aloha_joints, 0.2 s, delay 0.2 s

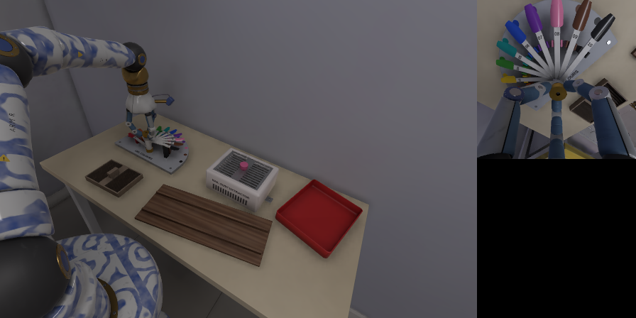R joints -79 58 -57 73 48 73 173, 427 432 843, 0 0 -100, -87 -49 0, 23, tips 0 -18 146, 19 10 146, -17 10 146. Torso joints 441. Base. Camera 150 -260 1323, 57 52 -64, 72 -69 9
[-1.385, 1.009, -0.994, 1.274, 0.833, 1.280, 3.022, 0.16, 0.000, -0.018, 0.146, 0.019, 0.010, 0.146, -0.017, 0.010, 0.146, 0.441, 0.000, 0.000, 0.000]

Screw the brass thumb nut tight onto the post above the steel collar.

[-1.383, 1.008, -0.993, 1.273, 0.830, 1.281, 3.017, 0.21, 0.000, -0.021, 0.146, 0.022, 0.012, 0.146, -0.020, 0.012, 0.147, 0.441, 0.000, 0.000, 0.000]
